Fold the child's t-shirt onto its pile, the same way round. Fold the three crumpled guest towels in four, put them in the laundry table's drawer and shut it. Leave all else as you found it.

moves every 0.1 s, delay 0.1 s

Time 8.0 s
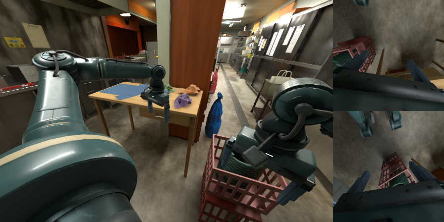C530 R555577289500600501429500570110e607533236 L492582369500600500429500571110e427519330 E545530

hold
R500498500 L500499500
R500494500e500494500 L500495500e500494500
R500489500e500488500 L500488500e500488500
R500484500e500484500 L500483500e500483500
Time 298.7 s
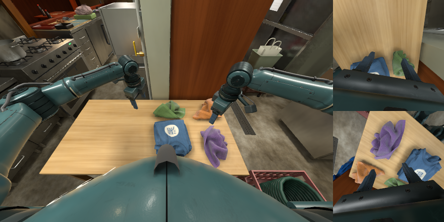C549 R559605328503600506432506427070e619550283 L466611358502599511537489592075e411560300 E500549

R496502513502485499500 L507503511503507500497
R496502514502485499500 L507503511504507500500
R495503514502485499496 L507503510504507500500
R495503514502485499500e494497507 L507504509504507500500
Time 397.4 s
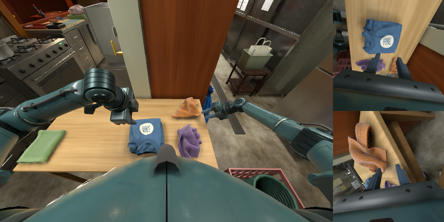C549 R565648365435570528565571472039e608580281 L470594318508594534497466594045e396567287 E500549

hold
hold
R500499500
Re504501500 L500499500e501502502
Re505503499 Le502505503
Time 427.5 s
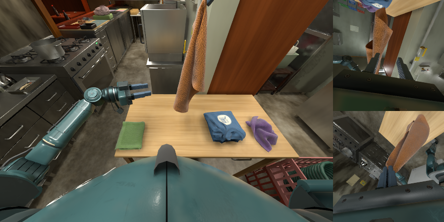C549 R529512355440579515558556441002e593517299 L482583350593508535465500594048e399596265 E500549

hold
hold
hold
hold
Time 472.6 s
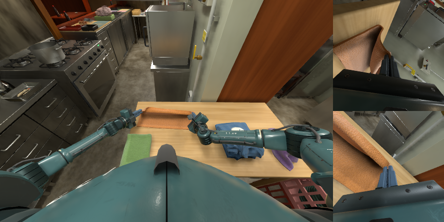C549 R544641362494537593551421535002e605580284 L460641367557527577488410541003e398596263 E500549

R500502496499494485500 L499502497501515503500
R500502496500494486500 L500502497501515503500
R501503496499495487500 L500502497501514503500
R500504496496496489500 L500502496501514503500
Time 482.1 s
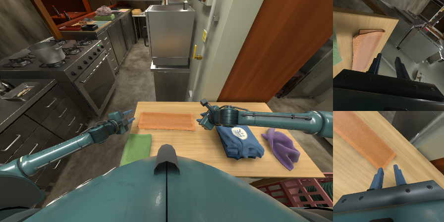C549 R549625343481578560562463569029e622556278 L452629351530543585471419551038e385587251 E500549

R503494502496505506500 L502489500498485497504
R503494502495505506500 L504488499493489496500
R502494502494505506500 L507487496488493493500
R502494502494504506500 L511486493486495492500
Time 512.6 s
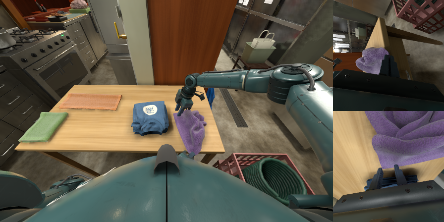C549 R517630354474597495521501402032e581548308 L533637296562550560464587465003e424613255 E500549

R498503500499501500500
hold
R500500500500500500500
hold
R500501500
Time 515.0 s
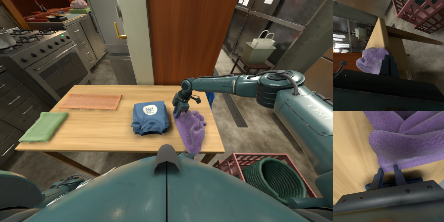C549 R515635354475597495521500402029e578552308 L533637296562550560464587465003e424613255 E500549

R500504498
R500503497500500499497
hold
R501504497500500500497
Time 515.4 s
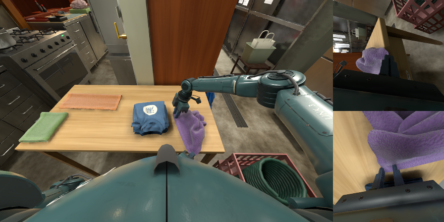C549 R515635354475597495520501402023e578551308 L533637296562550560464587465003e424613255 E500549

hold
R501504497499500500496
R501504496
R501504496499500500497
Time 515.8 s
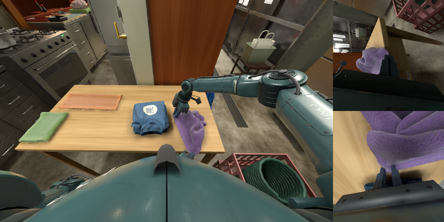C549 R515635353474597496520501402017e579551308 L533637296562550560464587465003e424613255 E500549

R501504496
R501504497499500499496
R501504497
R501504497500500500495
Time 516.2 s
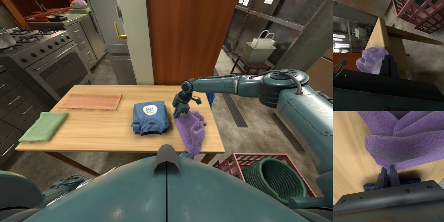C549 R515635353475597495520501402011e579551308 L533637296562550560464587465003e424613255 E500549

R502504496500500500495
hold
hold
R501504498
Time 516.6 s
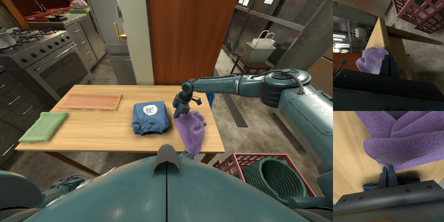C549 R516635352474597496520501402004e580551308 L533637296562550560464587465003e424613255 E500549

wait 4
R501503498 L500499501
R503498498499501499500 L500490500
R505491499499502499500 L499480500e501499508
R505485501499503500500 L499475500e501498511
R505482502499503500500 L499474500e502498509
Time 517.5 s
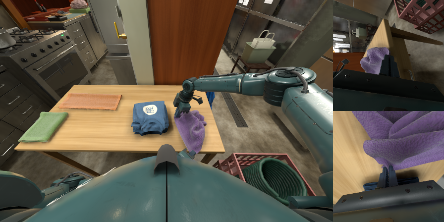C549 R517631352475597496517500402004e582548307 L533629296562550560464586465003e424613258 E500549

R506481502499503500500 L499474500501500501500e504498509
R507480502500504500500 L499476500501501502500e505497511
R509480502500505500500 L499478501501503505500
R510479502499506499500 L498479501502505509500
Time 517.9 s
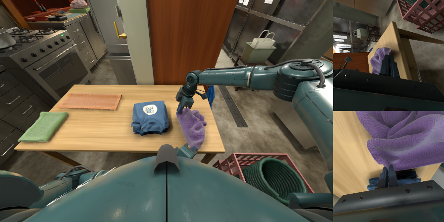C549 R520622352475597497511500401004e586543306 L532619296561552559460585467003e427611263 E500549

R511479502499508499500 L498481500503506512500
R512478502500508499500 L497482501503506513500
R515477503500509499500e513483494 L497482501503507513500e513488526
R516476503499509499500e512483493 L497483501503507513500e513486526
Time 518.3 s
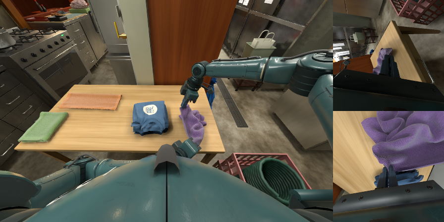C549 R526612354476597499499499400004e591536304 L531610296557561556442577475003e432607273 E500549

R517476502499509499500e513484492 L497484501502507513500e515486524
R518476502500510499500 L496483502502507514500
R518476502500510499500 L496483502503508515500
R518475502500510499500 L496484502503508515500
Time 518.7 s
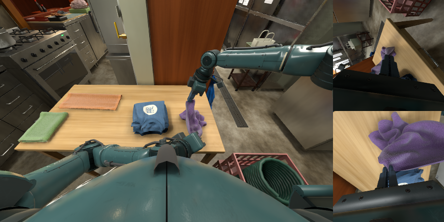C549 R534601354477597502484499401004e597530300 L529602297549570552425564485003e439601284 E500549

R518476502499511500500 L495484502503508515500
R518477501499512500500 L495483502503508515500
R517477499499512499500e511486489 L495482502504509514500e515477521
R517477497499512499500e511485488 L495481502504511513500e509471523
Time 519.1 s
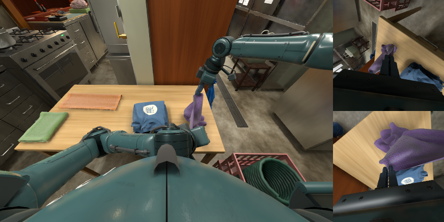C549 R542591354478597505467498406004e602525296 L527595298539577550411546499002e446592292 E500549

R517478495499513500500e512487487 L494480503503513511500e501467524
R518479494498513500500 L493479504502514509500e493465523
R517479492498513500500 L492479504502515509500e490465520
R515480492499512500500 L493481503502515508500e489465517
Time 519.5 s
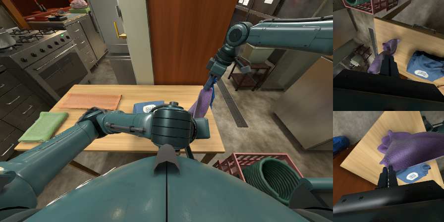C549 R549581352479597507449496414004e608519290 L524585299537581545407532520002e444577302 E500549

R510488495499507500500 L496489502501509505500e492478510
L498496501500503502500
hold
hold
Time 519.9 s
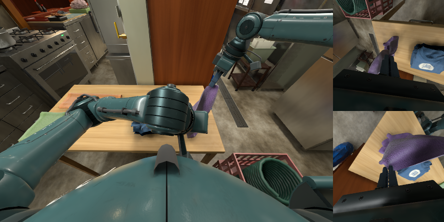C549 R552578351479598508444495418004e610518288 L523582300537582543408527528002e442571305 E500549

R506490494500506500500 L497492502501507503500e493484505
R513480489500512501500 L494483505502514507500e487468510
R516477488500513501500 L492479506502516509500e486462510
R515479489499513500500 L492480506502516509500e487462507
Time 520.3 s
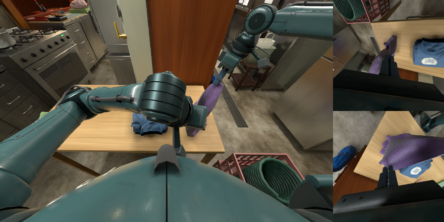C549 R557571347480597511433494426004e614516282 L521576301537585538412519543002e438560308 E500549

R513481489498513500500 L492480506502516508500e487462504
R511482489498513501500 L493480506502515508500e487465503
R510482489499513501500 L494480506503515508500e493472501
R509482489499512501500 L495480507503515508500
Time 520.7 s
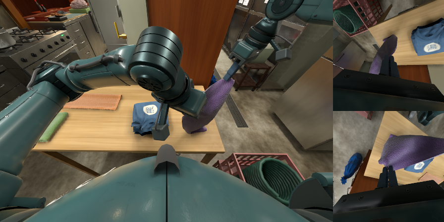C549 R562562342481597513420492441004e618513276 L518567304534588533423506563002e433545309 E500549

R509482489498512501500 L496481508502515507500
R509483489498512501500 L496482508502515507500
R508484489499511501500 L497481509502515506500
R507484488499511501500 L497482509502515506500
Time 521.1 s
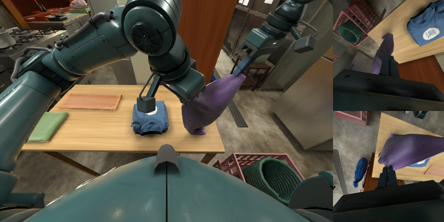C549 R566555337481597514411489456004e621512270 L516559307532591528439497579002e432539309 E500549

R507485488498511501500 L497483510503515505500
R507486488498511501500 L498484510503514505500e497483498
R506486489499511501500 L498484510502514505500e495478497
R505487489499510501500 L498484510501513505500e497481497
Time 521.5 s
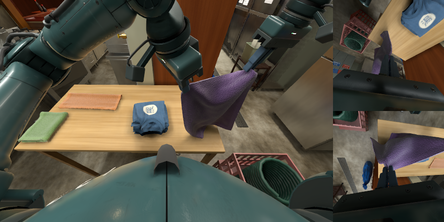C549 R569548332482597516405487472004e624511265 L515551312531592524459490591002e431532308 E500549

R505488489499509501500 L498485511502512505500e501490499
R505489489499509501500 L498486511502512504500e505494500
R504489489499509501500 L499487510501512504500e503491499
R503490489499508501500 L499488510502511504500e501485497
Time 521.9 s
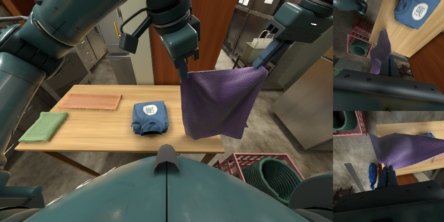C549 R571543327482597517402485486004e625511261 L514545316528594520477487596002e432528308 E500549

R502491490499507501500 L499488510502510504500e500483496
R502491491499507501500 L499488509501509503500e502486497
R502492492499507501500 L500490508501508503500
R501494493499506501500 L500492507501508503500
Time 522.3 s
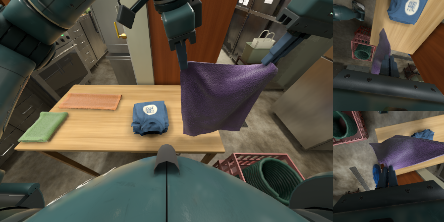C549 R572539322483597518402483497004e626511258 L514540320526595518491484598002e433522307 E500549

R501497496 L500495504
hold
R500499500
hold
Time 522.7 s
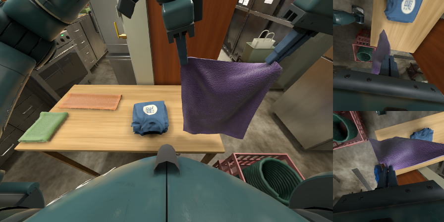C549 R572539321483597517402482500004e627511258 L514539321526595517495483598002e434521307 E500549

hold
R500497500e499495499 L500497500e500497500
R500490500e500488499 L500490500e500490500
R500483500e500482500 L500482500e500482500
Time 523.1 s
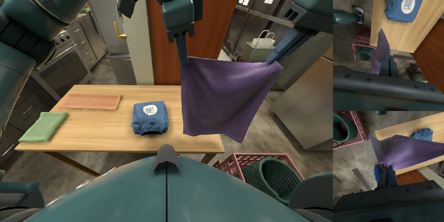C549 R572538321483597517402482500004e626510257 L514538321526595517495483598002e434521307 E500549

R500477500e500478500 L500477500e500478500
R500473500e499476501 L500473500e501476499
R500475500e499477500 L500475500e501476499
R500479500e500480500 L500479500e500479500
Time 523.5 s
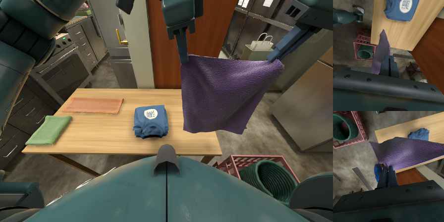C549 R572537321483597517402482500004e626509257 L514537321526595517495483598002e434520306 E500549

R500481500e500480500 L500481500e500481500
R500481500e500480500 L500481500e500481500
R500480500e500480500 L500481500e500480500
R500482500e501481500 L500483500e499481500
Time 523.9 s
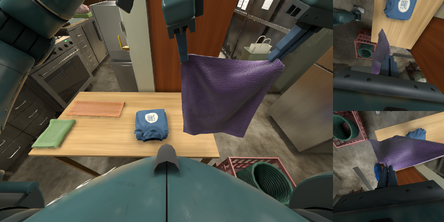C549 R572537321483597517402482500004e626509257 L514537321526595517495483598002e434520306 E500549

R500489500e502484499 L500488500e498486501
R500496500e501492499
Re500499500
hold
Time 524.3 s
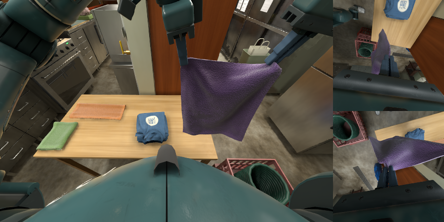C549 R572539321483597517402482500004e627510257 L514539321526595517495483598002e434522307 E500549

hold
hold
hold
hold
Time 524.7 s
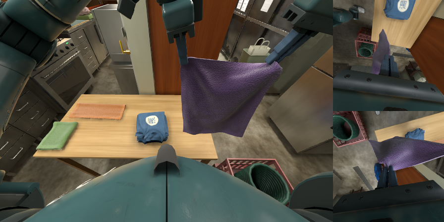C549 R572539321483597517402482500004e627510257 L514539321526595517495483598002e434521307 E500549

hold
hold
hold
hold
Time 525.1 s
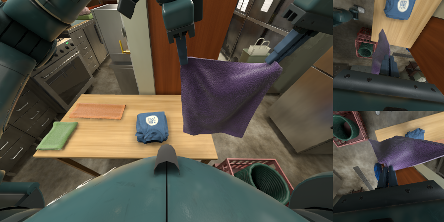C549 R572539321483597517402482500004e627510257 L514539321526595517495483598002e434521307 E500549

hold
hold
hold
hold
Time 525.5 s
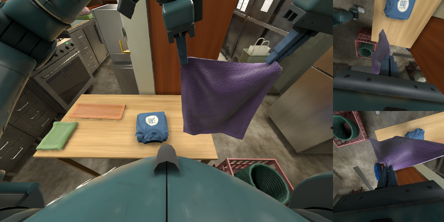C549 R572539321483597517402482500004e627510257 L514539321526595517495483598002e434521307 E500549

hold
hold
hold
hold
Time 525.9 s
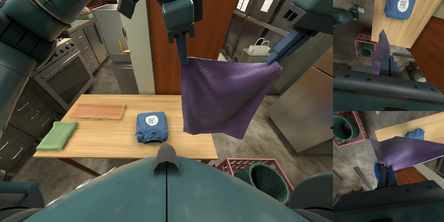C549 R572539321483597517402482500004e627510257 L514539321526595517495483598002e434521307 E500549

hold
hold
hold
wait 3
B500502500
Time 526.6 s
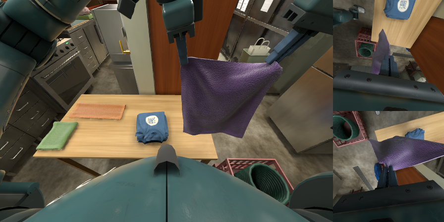C549 R572539321483597517402482500004e627510257 L514539321526595517495483598002e434521307 E500549

B500505500
B501508500
B501511500
B501513500
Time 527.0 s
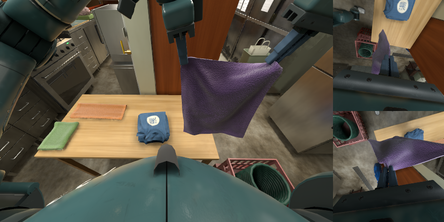C549 R572539321483597517402482500004e626510257 L514539321526595517495483598002e434521307 E500549

B501516500
B501518500
L499500500 B501520500
B502522500
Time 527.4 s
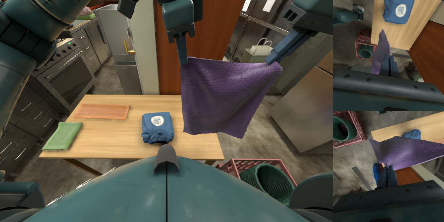C549 R572539321483597517402482500004e627510257 L514539321526595517495483598002e434521307 E500549

B502525500
B502527500
B502528500
B502530500
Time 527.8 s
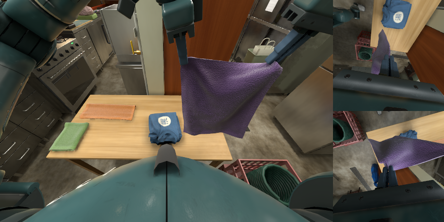C549 R572539321483597517402482500004e627510257 L514539321526595517495483598002e434521307 E500549

B502532500
B502534500
B503534500
B503535500
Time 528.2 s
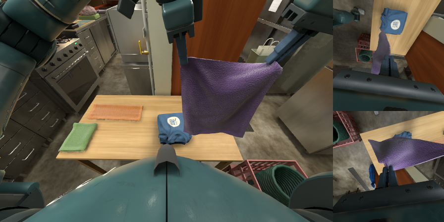C549 R572538321483597517402482500004e627510257 L514539321526595517495483598002e434521307 E500549

B503537500
B502538500
B502538500
B503539500
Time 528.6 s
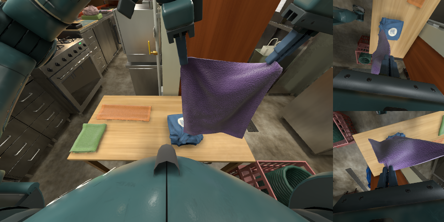C549 R572538321483597517402482500004e627510257 L514539321526595517495483598002e434521307 E500549

B503539500
B503539500
B503539500
B503539500
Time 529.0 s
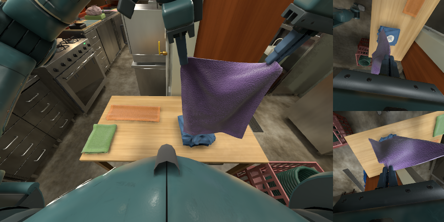C549 R572539321483597517402482500004e627510257 L514539321526595517495483598002e434521307 E500549

B502538500
B502537500
B503537500
B503536500
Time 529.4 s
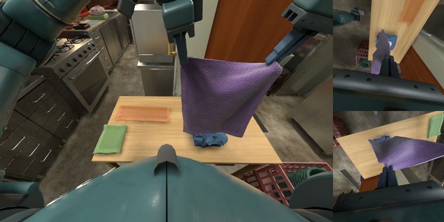C549 R572539321483597517402482500004e626510257 L514539321526595517495483598002e434521307 E500549

B502535500
B502533500
B502532500
B502530500
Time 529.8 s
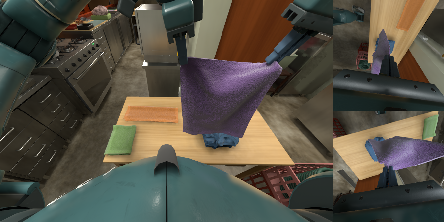C549 R572538321483597517402482500004e627510257 L514539321526595517495483598002e434521307 E500549

B502529500
B502527500
B502525500
B502522500
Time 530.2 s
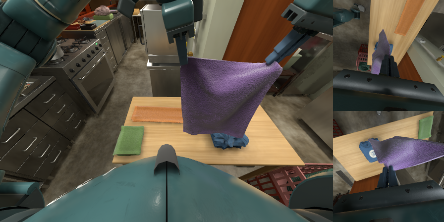C549 R572538321483597517402482500004e627510257 L514539321526595517495483598002e434521307 E500549

B502520500
B501518500
B501516500
B501513500
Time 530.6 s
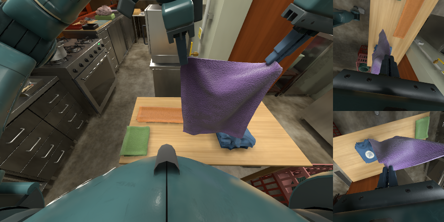C549 R572538321483597517402482500004e627510257 L514539321526595517495483598002e434521307 E500549

B501511500
B500508500
B500506500
hold
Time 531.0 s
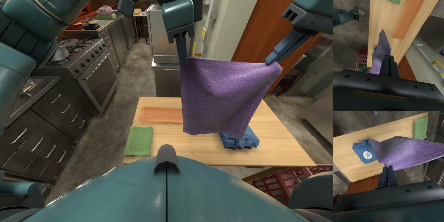C549 R572538321483597517402482500004e627510257 L514539321526595517495483598002e434521307 E500549

hold
hold
hold
hold
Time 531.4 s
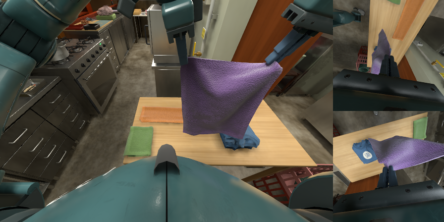C549 R572539321483597517402482500004e626510257 L514539321526595517495483598002e434521307 E500549

hold
R497504504 L497503504
R493507509 L493507509501500500500
R490510513 L490510512
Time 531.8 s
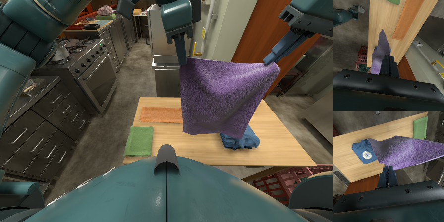C549 R570540323483597517402482500004e626510259 L512540323526595518495483598002e432523307 E500549

R488511514500500499500 L488511514501500500500
R487512515 L487512516502500500500
R487513516 L486513516502500500500
R486514517500500499500 L485514517502500500500
